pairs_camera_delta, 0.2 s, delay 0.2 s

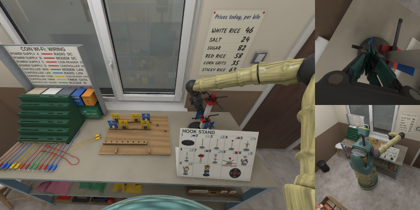R 320 32 878, 43 65 63, 19 62 -76, 1. Base. Camera 773, 0 -78 -63

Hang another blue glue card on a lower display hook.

position x=+0 y=-1 z=+0 grip=+11 | base forward=+0 left=+0 turn_left=+0.0
